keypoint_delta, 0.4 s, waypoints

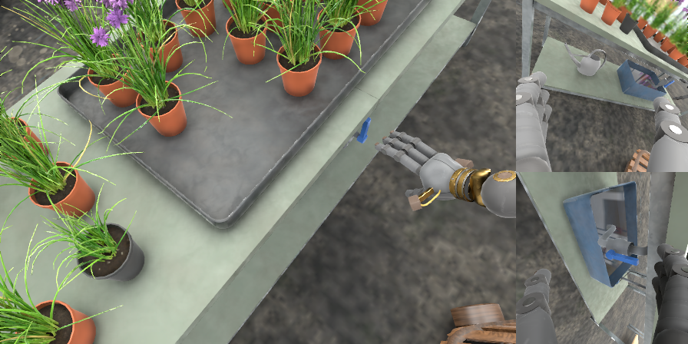R 245 724 371, -45 67 58, -42 -74 53, 126, tips 0 -75 145, 23 74 147, 0 74 147, -23 74 147. L -15 577 -477, -49 34 81, 68 -44 59, 126, tips 0 76 145, 23 -74 147, 0 -74 147, -23 -74 147. Camera 1379, -9 88 46, 100 10 0

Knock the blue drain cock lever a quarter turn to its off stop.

R500537500i500500500m500500500r500500500 L500537500
